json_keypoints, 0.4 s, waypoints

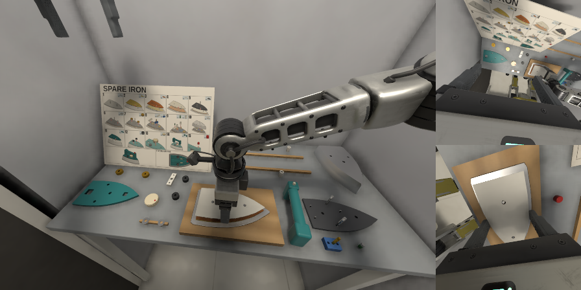R 344 4 50, 0 0 -100, 100 -3 0, 85. L 471 300 417, 0 0 -100, 0 -100 0, 110. Base. Camera 126 8 413, 79 7 -61, 9 -100 0
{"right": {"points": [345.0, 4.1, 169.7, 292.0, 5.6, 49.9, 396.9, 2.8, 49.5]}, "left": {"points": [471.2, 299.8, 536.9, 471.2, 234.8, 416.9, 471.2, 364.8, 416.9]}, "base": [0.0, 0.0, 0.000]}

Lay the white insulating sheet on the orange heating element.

{"right": {"points": [344.5, 4.0, 161.5, 294.7, 5.2, 41.4, 394.8, 3.3, 41.5]}, "left": {"points": [471.1, 300.2, 536.9, 471.1, 235.2, 416.9, 471.1, 365.2, 416.8]}}
